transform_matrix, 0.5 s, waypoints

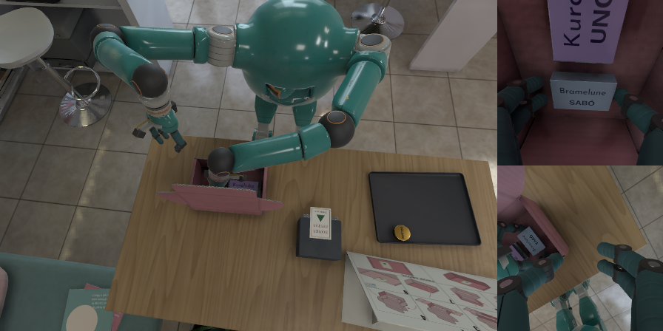R 440 -327 194, 15 -10 -98, -50 -86 1, 40, tips 0 -29 145, 12 28 147, -12 28 146. L 506 -210 22, 0 -22 -98, 100 3 -1, 81, tips 0 49 145, 12 -50 146, -12 -47 146. Base. Camera 754 -22 891, -36 -10 -93, -12 99 -5
right matrix: 0.851 -0.502 0.155 0.440 -0.492 -0.865 -0.101 -0.327 0.185 0.010 -0.983 0.194; gripper: 0.040; thumb: 0.000 -0.029 0.145; index: 0.012 0.028 0.147; middle: -0.012 0.028 0.146
left matrix: -0.029 1.000 -0.001 0.506 0.975 0.028 -0.221 -0.210 -0.221 -0.007 -0.975 0.022; gripper: 0.081; thumb: 0.000 0.049 0.145; index: 0.012 -0.050 0.146; middle: -0.012 -0.047 0.146
base: 0.000 0.000 0.000

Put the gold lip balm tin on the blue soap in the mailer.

right middle: -0.012 0.029 0.147
left matrix: -0.029 1.000 0.000 0.499 0.975 0.028 -0.221 -0.210 -0.221 -0.007 -0.975 0.089; gripper: 0.079; index: 0.012 -0.048 0.146; middle: -0.012 -0.048 0.146
